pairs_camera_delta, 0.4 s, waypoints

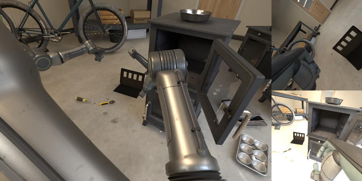R 43 4 575, -37 57 73, 59 -47 66, 11, tips 21 35 128, 21 76 130, 8 52 89, -12 48 78, -26 46 71. L -312 -257 1261, -26 53 81, -40 70 -59, 0, tips 25 -52 95, 20 -57 148, 7 -52 89, -12 -48 78, -27 -46 71. Camera 921, 3 -81 -59

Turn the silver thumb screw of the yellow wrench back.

R: position x=+1 y=-37 z=-27 grip=-1 thumb thumb_x=+0 thumb_y=+0 thumb_z=+0 index index_x=+0 index_y=+0 index_z=+0 middle middle_x=+0 middle_y=+0 middle_z=+0 ring ring_x=+0 ring_y=+0 ring_z=-1 little little_x=+0 little_y=+0 little_z=+0 | L: position x=+1 y=-37 z=-27 thumb thumb_x=-1 thumb_y=+0 thumb_z=+0 index index_x=+0 index_y=+0 index_z=+0 middle middle_x=+0 middle_y=+0 middle_z=+0 ring ring_x=+0 ring_y=+0 ring_z=+0 little little_x=+0 little_y=+0 little_z=+0
